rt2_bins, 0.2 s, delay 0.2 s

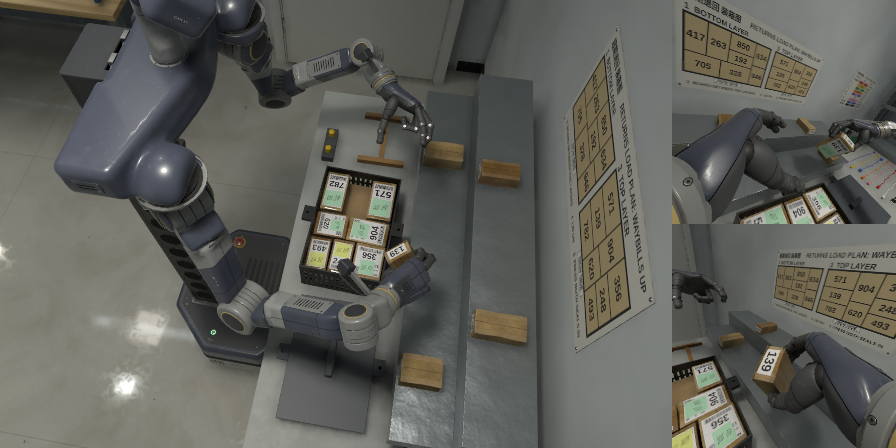R 517 -167 276, -2 61 -79, 79 49 36, 55, tips 15 12 124, 23 82 125, 6 82 125, -10 43 56, -22 41 51. L 471 122 329, 4 -89 -45, -97 7 -23, 88, tips 15 4 124, 24 -98 125, 6 -98 125, -10 -40 66, -21 -39 59. Base. Camera 448 -649 1312, -8 47 -88, 98 18 0

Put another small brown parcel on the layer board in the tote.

0 123 150 138 146 148 116 150 128 128 128 128 128 128 128 128 128 128 128 128 128 128 128 129 118 130 121 134 134 22 128 128 128 128 128 128 128 128 128 128 128 128 128 128 128 128 128 128
